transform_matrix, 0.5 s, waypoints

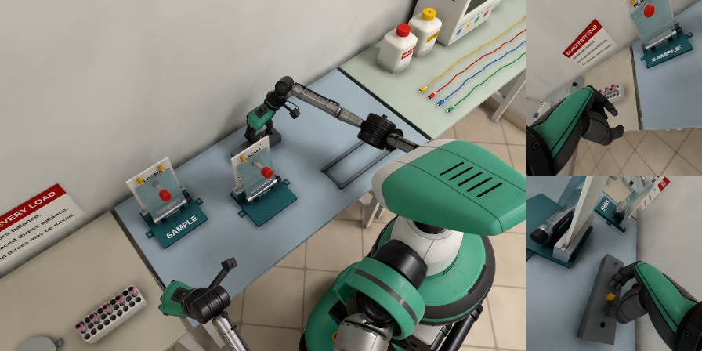R 682 -102 56, 0 0 -100, 36 93 0, 33, tips 15 23 124, 24 71 125, 6 71 126, -10 40 66, -22 39 60. L 411 487 196, -1 8 -100, -98 -21 0, 10, tips 15 -29 125, 15 -65 125, 7 -43 74, -10 -41 66, -22 -39 60. Base. Camera 79 531 1201, 36 -38 -85, -76 -65 -3
right matrix: -0.934 0.357 0.004 0.682 0.357 0.934 -0.004 -0.102 -0.005 -0.002 -1.000 0.056; gripper: 0.033; thumb: 0.015 0.023 0.124; index: 0.024 0.071 0.125; middle: 0.006 0.071 0.126; ring: -0.010 0.040 0.066; little: -0.022 0.039 0.060
left matrix: 0.209 -0.978 -0.015 0.411 -0.974 -0.209 0.082 0.487 -0.083 -0.003 -0.997 0.196; gripper: 0.010; thumb: 0.015 -0.029 0.125; index: 0.015 -0.065 0.125; middle: 0.007 -0.043 0.074; ring: -0.010 -0.041 0.066; little: -0.022 -0.039 0.060
base: 0.000 0.000 0.000

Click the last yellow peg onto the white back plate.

right matrix: -0.934 0.357 0.006 0.683 0.357 0.934 -0.004 -0.101 -0.007 -0.002 -1.000 0.053; gripper: 0.022; thumb: 0.015 0.029 0.124; index: 0.024 0.067 0.125; middle: 0.006 0.065 0.125; little: -0.021 0.039 0.060
left matrix: 0.209 -0.978 -0.014 0.411 -0.974 -0.209 0.082 0.487 -0.083 -0.003 -0.997 0.196; thumb: 0.015 -0.029 0.124; middle: 0.007 -0.044 0.074; little: -0.021 -0.039 0.060
